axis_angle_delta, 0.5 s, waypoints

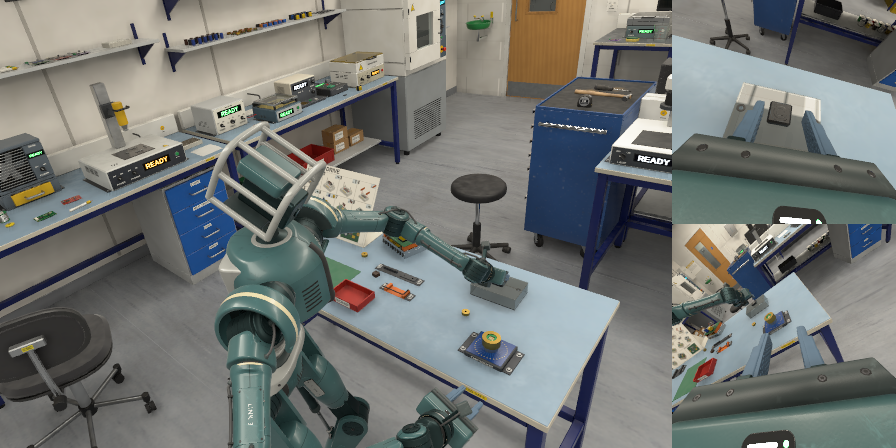R 495 -197 1013, 48 82 -31, 76 -56 -32, 36. L 605 442 880, 38 72 -58, 88 -47 0, 54. Base. Camera 462 -922 1883, -24 83 -50, 97 21 -12

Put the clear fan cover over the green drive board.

right position: 0.0 0.0 0.0; rotation: 0.01 0.57 0.82 0.1
left position: 0.9 2.1 -3.8; rotation: -0.28 0.12 0.95 0.1
